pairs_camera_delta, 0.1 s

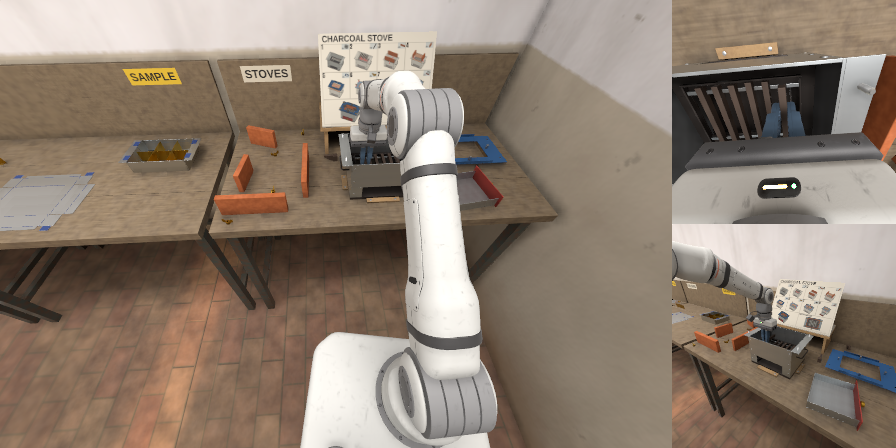R 101 -218 876, 0 63 78, -100 5 -5, 9. Base. Camera 674, 0 -62 -78

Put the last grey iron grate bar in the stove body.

position x=+0 y=+6 z=+7 rotation rx=+0.2 ry=+0.1 rz=+0.0 grip=-9 | base forward=+0 left=+0 turn_left=+0.0
